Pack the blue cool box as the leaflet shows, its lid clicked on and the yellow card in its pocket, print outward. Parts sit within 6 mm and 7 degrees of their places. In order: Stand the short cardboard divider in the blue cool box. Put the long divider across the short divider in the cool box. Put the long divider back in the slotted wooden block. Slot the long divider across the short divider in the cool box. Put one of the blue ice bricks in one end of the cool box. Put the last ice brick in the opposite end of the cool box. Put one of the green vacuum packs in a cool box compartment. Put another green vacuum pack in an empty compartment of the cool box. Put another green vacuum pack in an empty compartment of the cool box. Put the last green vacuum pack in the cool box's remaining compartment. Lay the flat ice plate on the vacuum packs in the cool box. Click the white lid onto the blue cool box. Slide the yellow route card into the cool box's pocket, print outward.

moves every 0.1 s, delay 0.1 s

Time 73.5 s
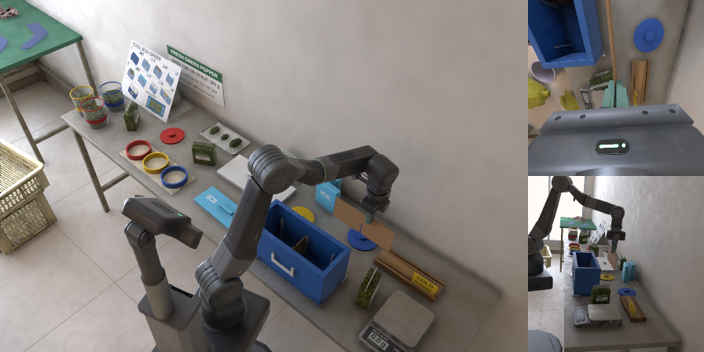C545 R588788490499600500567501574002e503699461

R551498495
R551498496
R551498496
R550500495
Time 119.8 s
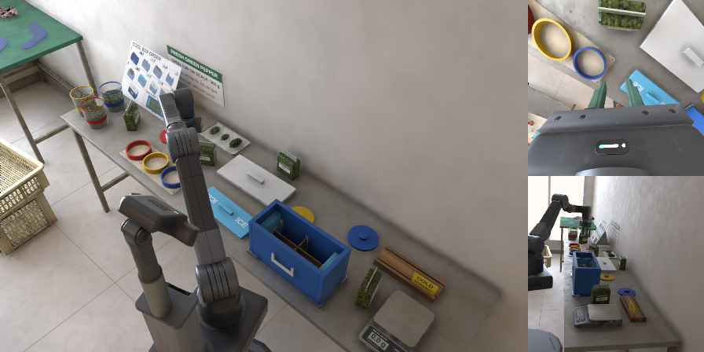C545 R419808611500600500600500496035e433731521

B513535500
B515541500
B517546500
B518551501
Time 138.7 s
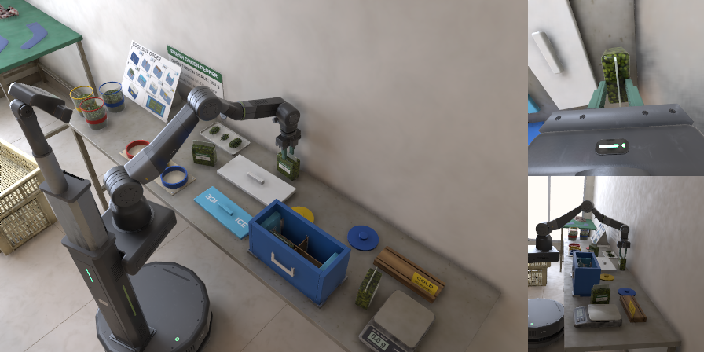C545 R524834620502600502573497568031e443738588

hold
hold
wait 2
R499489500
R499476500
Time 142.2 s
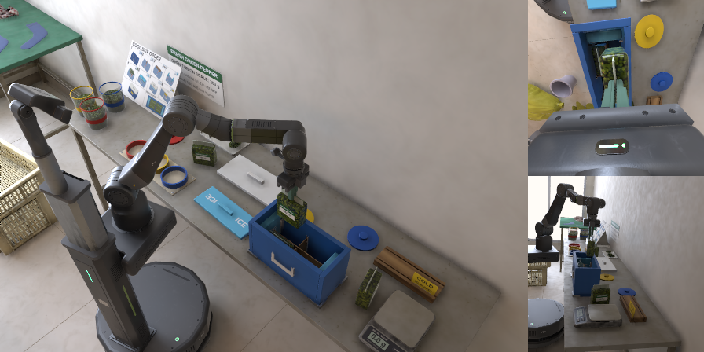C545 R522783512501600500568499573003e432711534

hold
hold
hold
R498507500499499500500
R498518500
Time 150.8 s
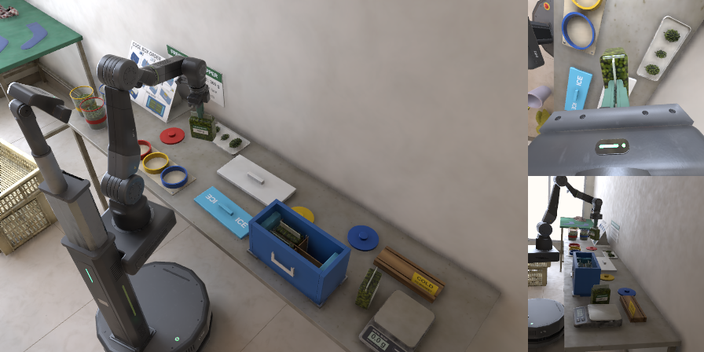C545 R431788633500600499533501594003e379693567

R526475457500519499500
R527487456500520500500
R526497459500519500500
R520502469500514500500
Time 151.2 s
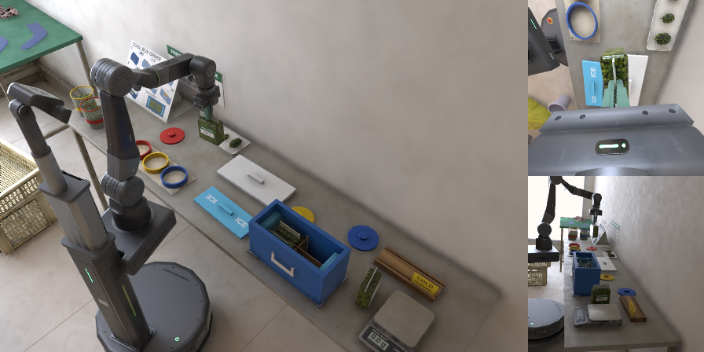C545 R443779615500600500558500581003e378691556

R512502479500509499500
R505501490
R500500497499501500500
hold
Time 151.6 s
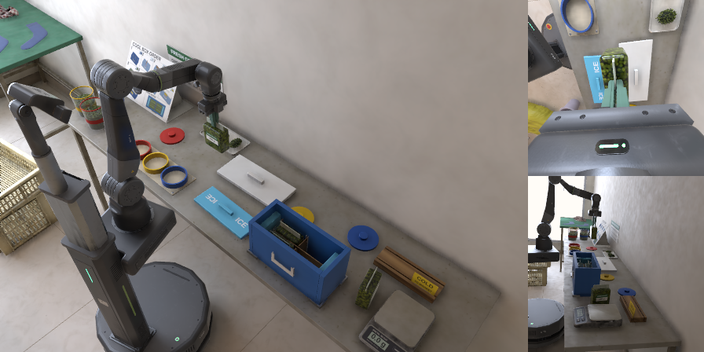C545 R448780608501600500567500574003e379691554

R500499500500500500500
hold
B498496500
B496490500
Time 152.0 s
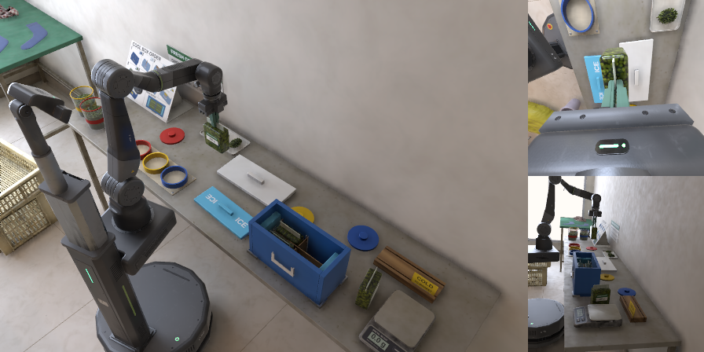C545 R448780608500600499567500574003e379691554

B493484500
B489477500
B486471500
B484465500
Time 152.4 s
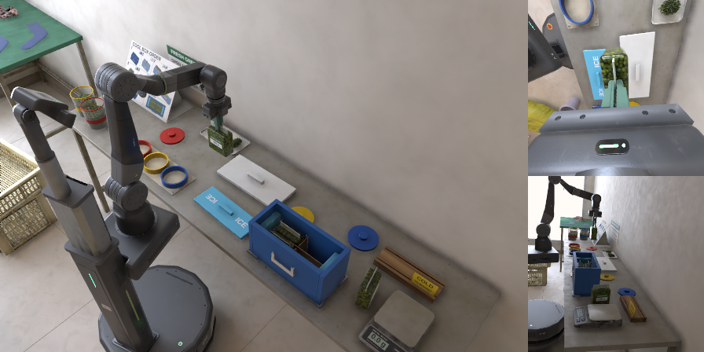C545 R453780601500600499567501574003e384691548

R500499499 B481460500
B479454500
B477450500
B475446501
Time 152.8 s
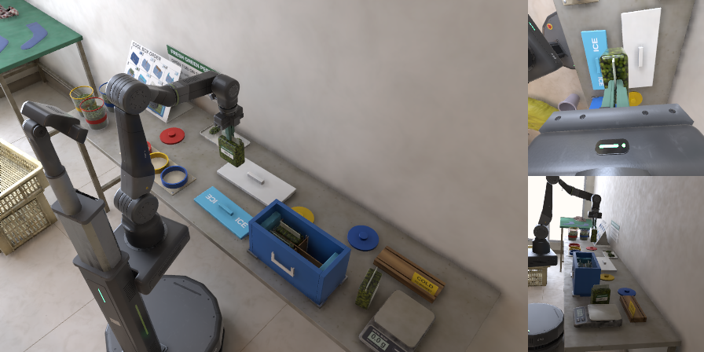C545 R466780585500600499567500574003e396691533

B474443501
B473440500
B472439500
B471437500
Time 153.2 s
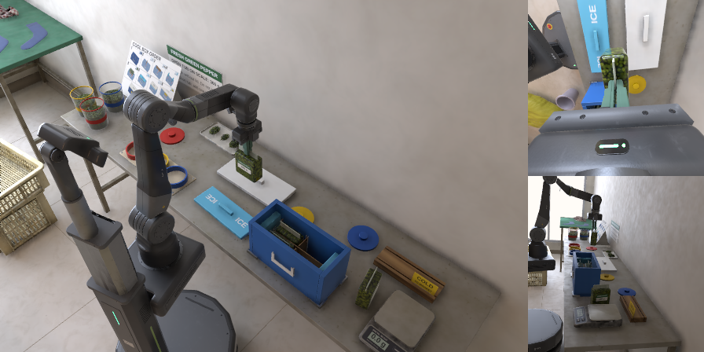C545 R485780563500600499567500574003e414691512

B470436500
B470436500
B471438500
B472439500
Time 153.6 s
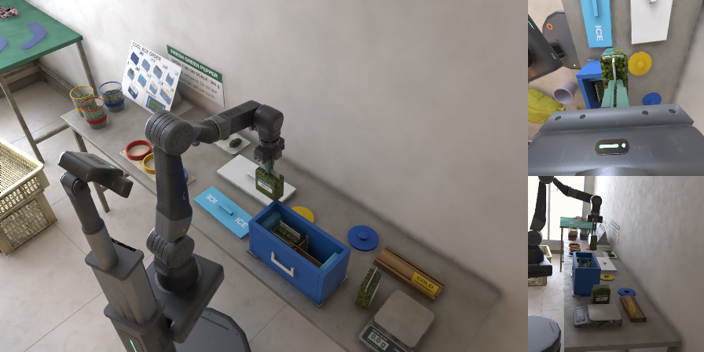C545 R505780539500600499567500574003e434691488

B473441500
B474444501
B475447501
B477451500
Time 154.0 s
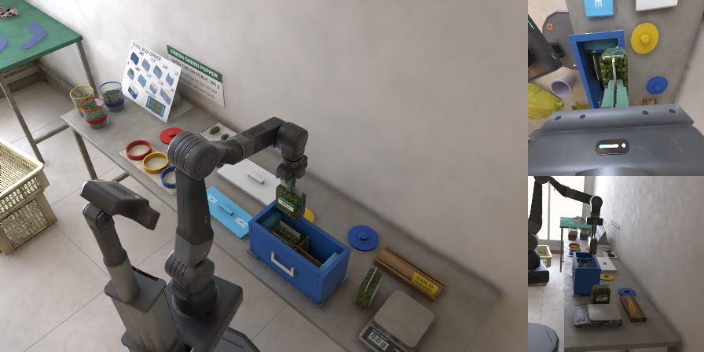C545 R523780517500600499567500574003e452691466

B480456500
B482462500
B485467500
B488473500
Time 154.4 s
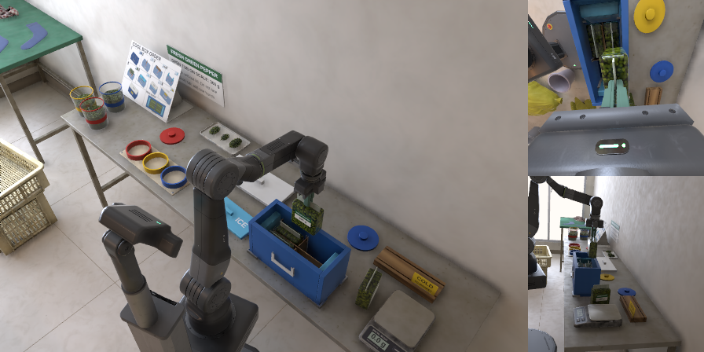C545 R536780501500600499567500574003e466691449

B490479500
B493485500
B496492500
hold
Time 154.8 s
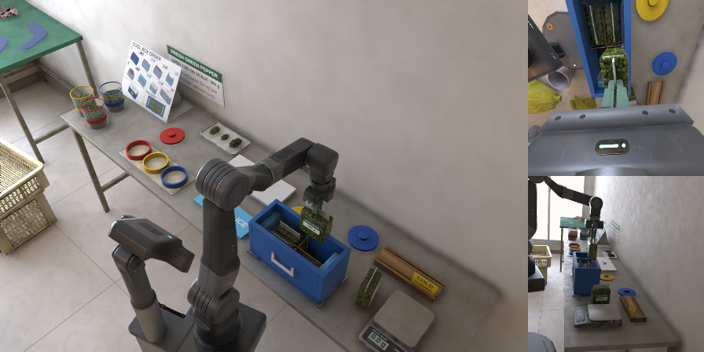C545 R542780494500600499567500574003e473691440

hold
hold
hold
hold
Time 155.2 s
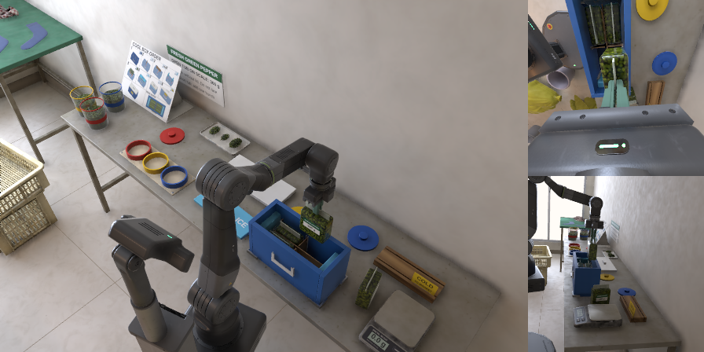C545 R542780494500600499567500574003e473691440

R503503495501500501500
R507510491502501501500
R507518492502501501500
R503525495
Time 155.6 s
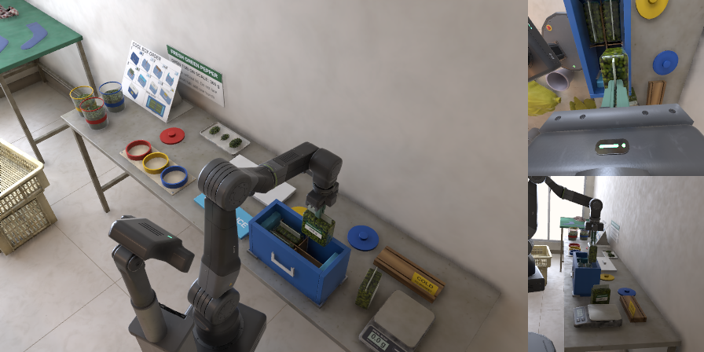C545 R544784492499600501568500574003e474691440

R500532498
R499536499
R499533499
R499528499
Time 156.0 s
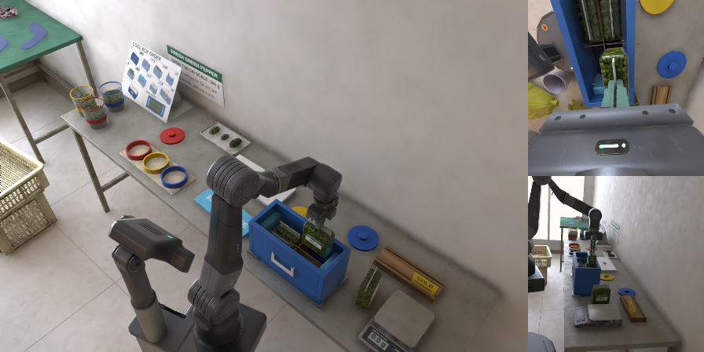C545 R545799491499600501568500574003e479692444

R499527500
R499528500
R499532499
R499535499
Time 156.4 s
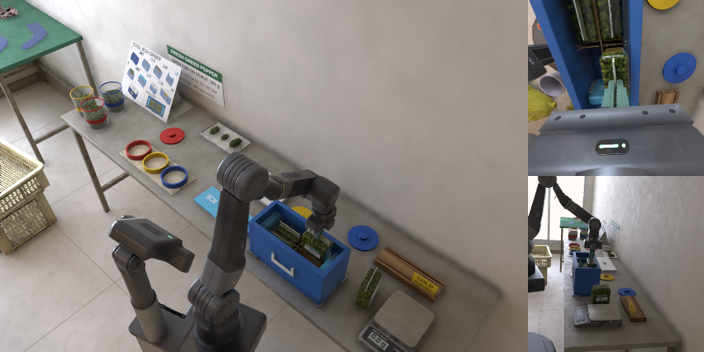C545 R545813491499600502568500574003e485695450

R499533499
R499527500
R498519499
R498512499500500500515
